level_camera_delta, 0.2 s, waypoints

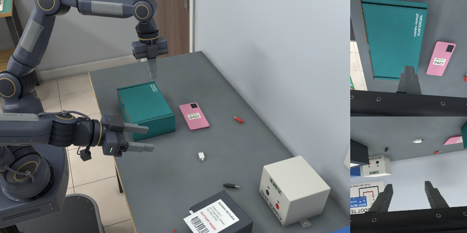R -93 635 720, 88 39 27, -27 -5 96, 61. L -90 635 1051, 6 99 -16, 94 0 33, 0. Base. Camera 810, -1 61 79, 100 2 0

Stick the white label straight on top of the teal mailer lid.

R499499502500499500500 L500500502 B495476500
